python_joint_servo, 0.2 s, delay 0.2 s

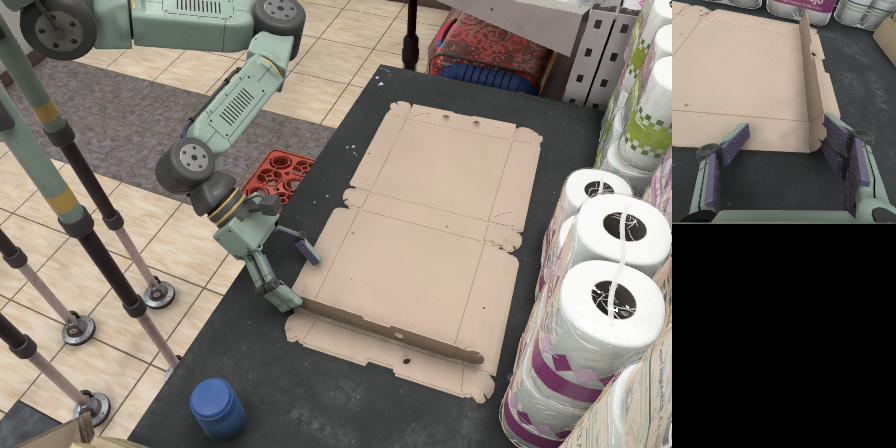R joints 5 76 102 131 -25 -86 83, 428 -479 23, 42 -59 -68, -71 -69 16, 89. Torso joints 578. Camera 319 -957 735, 22 60 -77, 91 -41 -6
arm.servo_j([0.094, 1.321, 1.775, 2.288, -0.436, -1.497, 1.443])
arm.gripper.move(0.089)
torso.move(0.578)

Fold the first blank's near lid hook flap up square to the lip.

arm.servo_j([-0.035, 1.392, 1.835, 2.339, -0.482, -1.205, 1.657])
arm.gripper.move(0.096)
